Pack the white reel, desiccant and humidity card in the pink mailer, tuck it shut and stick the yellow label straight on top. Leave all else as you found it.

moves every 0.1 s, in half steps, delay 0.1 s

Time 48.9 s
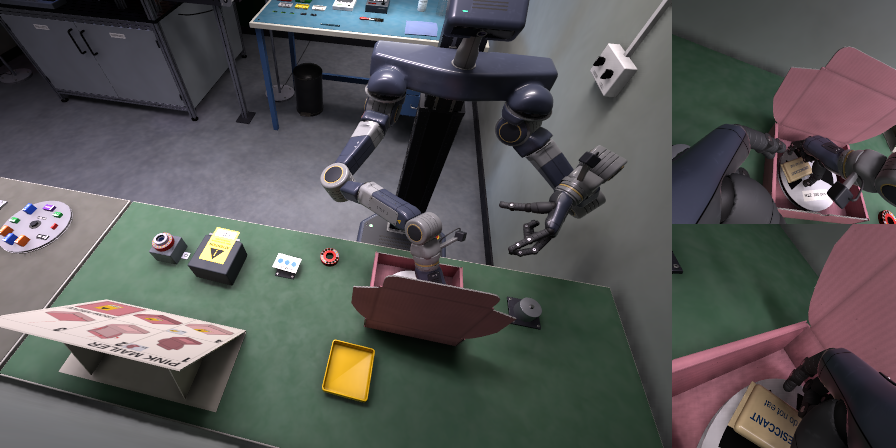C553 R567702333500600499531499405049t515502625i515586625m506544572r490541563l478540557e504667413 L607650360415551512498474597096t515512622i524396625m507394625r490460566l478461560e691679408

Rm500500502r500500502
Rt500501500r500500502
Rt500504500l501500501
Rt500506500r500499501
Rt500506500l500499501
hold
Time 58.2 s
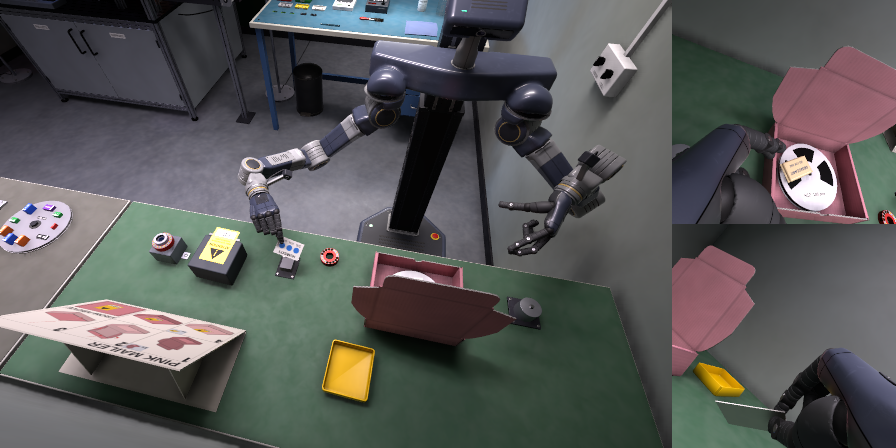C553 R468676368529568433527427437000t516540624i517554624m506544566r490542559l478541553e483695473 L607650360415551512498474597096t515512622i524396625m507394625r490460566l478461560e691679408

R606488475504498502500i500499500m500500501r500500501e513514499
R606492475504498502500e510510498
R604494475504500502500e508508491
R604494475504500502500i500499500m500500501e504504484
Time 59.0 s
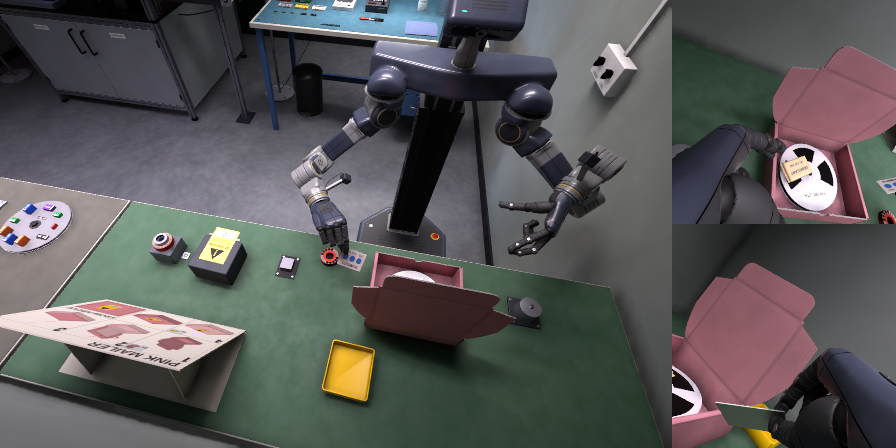C553 R513673356527574438530433432000t516540624i516554624m507544568r490542560l478540554e486697466 L607650360415551512498474597096t515512622i524396625m507394625r490460566l478461560e691679408

R599510457504504502500e507494447
R594514453501506503500t501502499e516496442
R592518452501506503500e527502437
R581518456502506501500i500498500
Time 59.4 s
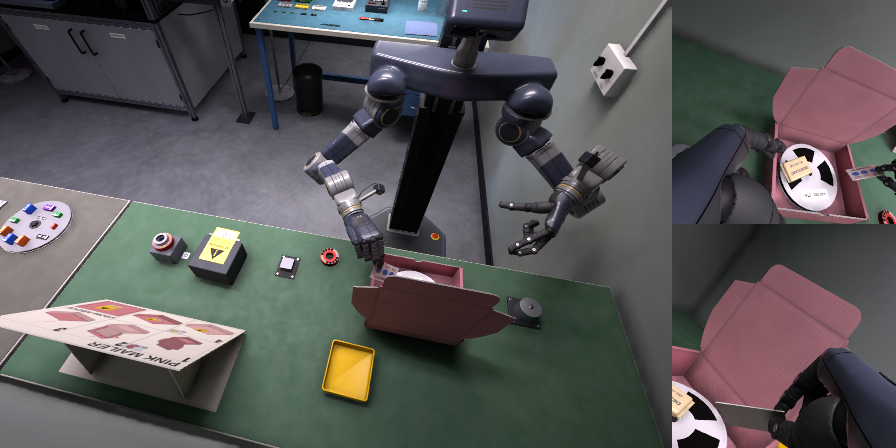C553 R534676345524576439528435430000t516540624i516554624m507544568r490542560l478540554e490697453 L607650360415551512498474597096t515512622i524396625m507394625r490460566l478461560e691679408

R567514465502506501500t500503499m500500499
R542508477i500497499m500500498r500500499l501501499
R518502493
Rt500502500i500499500
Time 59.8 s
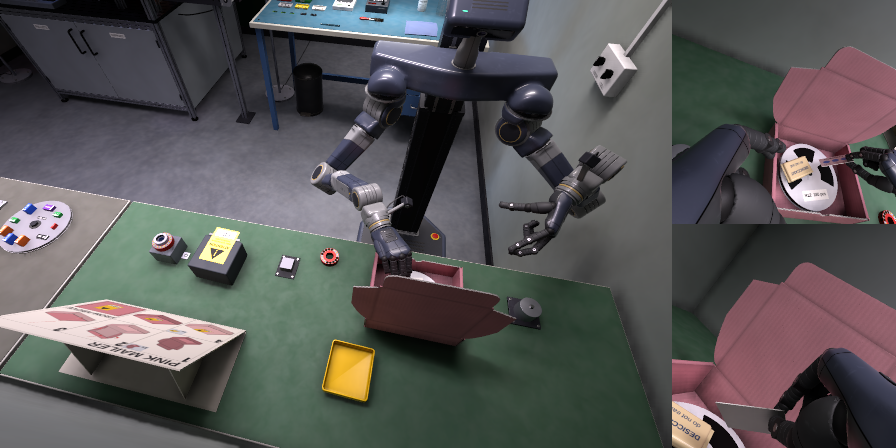C553 R546679338522577440527436428000t516541623i516554625m507544567r490542560l479541554e495697446 L607650360415551512498474597096t515512622i524396625m507394625r490460566l478461560e691679408

Rm500500501l500500501
Rr500500501
Ri500497499
hold
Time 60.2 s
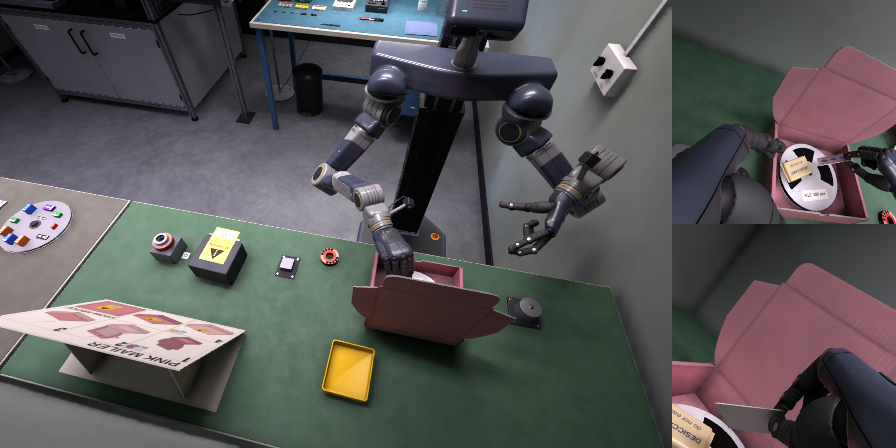C553 R546679339522577440527436428000t516541624i516554625m507544567r490542560l478541554e495698446 L607650360415551512498474597096t515512622i524396625m507394625r490460566l478461560e691679408

R497500501
Rt500503499
hold
hold
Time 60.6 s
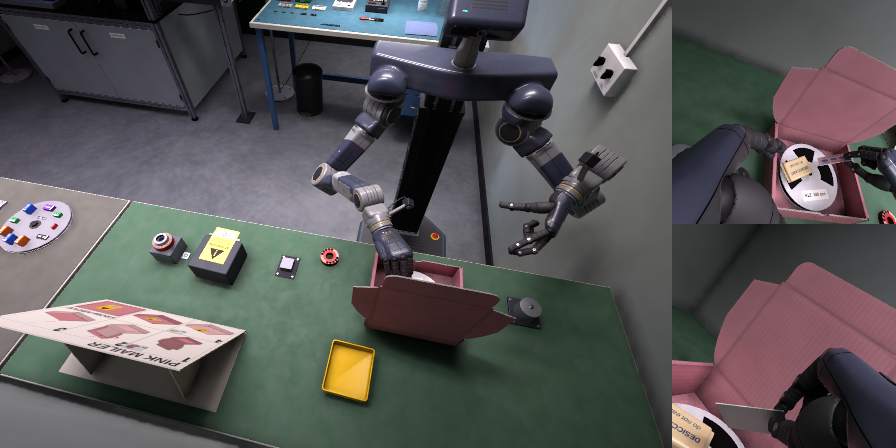C553 R546679338522577440527436428000t516541624i516554625m507544568r490542560l478541554e495698446 L607650360415551512498474597096t515512622i524396625m507394625r490460566l478461560e691679408

R502520496
R503544493
R504556495
R502554501
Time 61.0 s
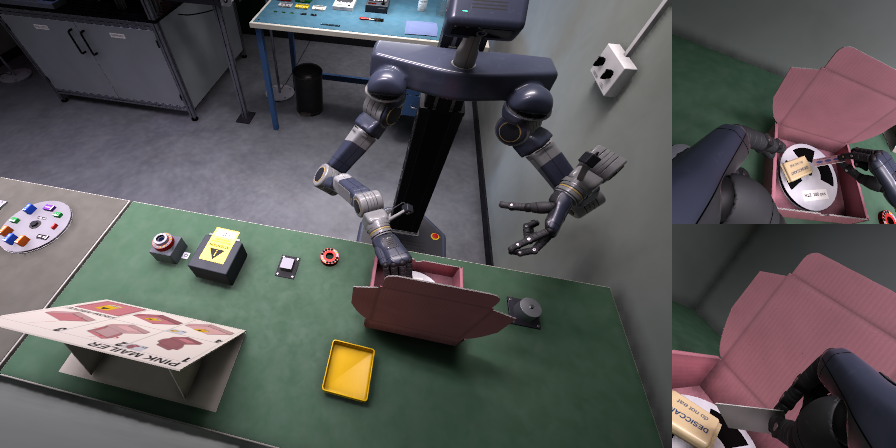C553 R547687337522577440527436428000t516541624i516554625m507544568r490542560l478541554e497701448 L607650360415551512498474597096t515512622i524396625m507394625r490460566l478461560e691679408

R498546506
R495540511e505514524
R495538513e502512525
R493534512
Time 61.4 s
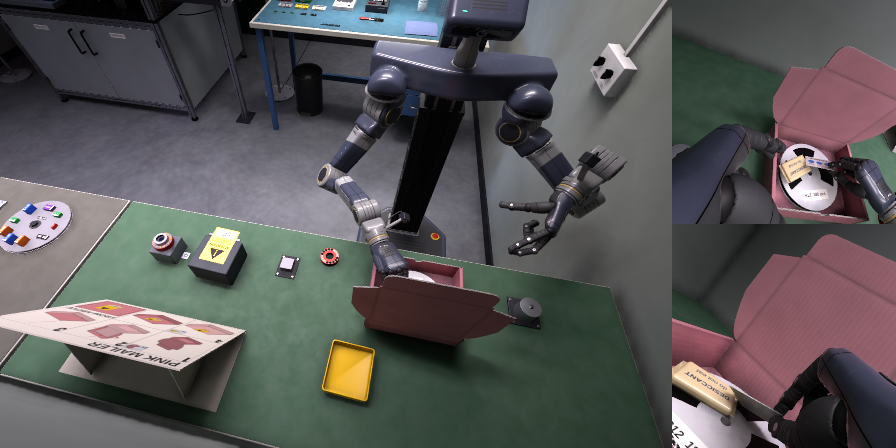C553 R546696339522577439527436428000t516540624i516554625m507544568r490542560l478541554e499705454 L607650360415551512498474597096t515512622i524396625m507394625r490460566l478461560e691679408

R496522509
hold
hold
hold
